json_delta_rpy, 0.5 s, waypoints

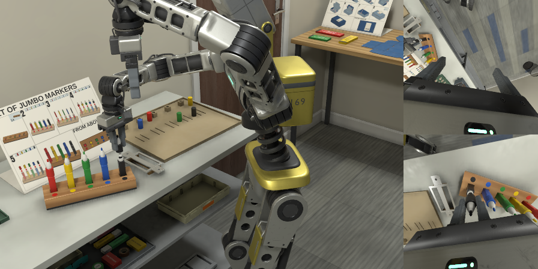R 475 -103 162, 0 1 -100, 72 69 0, 24. L 390 259 517, 0 0 -100, 0 100 0, 110. Base. Camera 361 1324 935, -10 -88 -47, -99 14 -4

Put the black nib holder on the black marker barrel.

{"right": {"position": {"x": -0.8, "y": -1.9, "z": -14.7}, "rotation": {"roll": 0.1, "pitch": 0.0, "yaw": -0.2}, "grip": 0.00}, "left": {"position": {"x": 0.0, "y": 0.2, "z": -0.1}}}
